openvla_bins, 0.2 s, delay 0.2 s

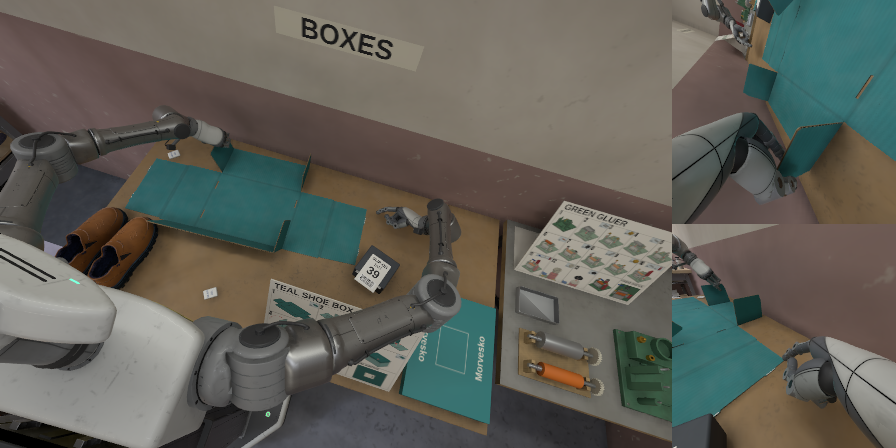R 186 16 1131, -58 48 66, -23 -87 43, 0, tips 27 86 102, 31 118 131, 6 43 71, -11 41 63. L -451 -322 1213, -3 -15 99, -96 -29 -7, 11, tips 15 -31 134, 17 -69 135, 7 -47 80, -11 -43 71. Base. Camera 1062, 9 -45 -89

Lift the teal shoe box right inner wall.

128 128 128 128 128 128 0 128 128 128 128 128 128 128 128 128 128 128 128 128 128 128 128 128 128 13 129 124 128 128 132 128 128 128 128 128 128 128 128 128 128
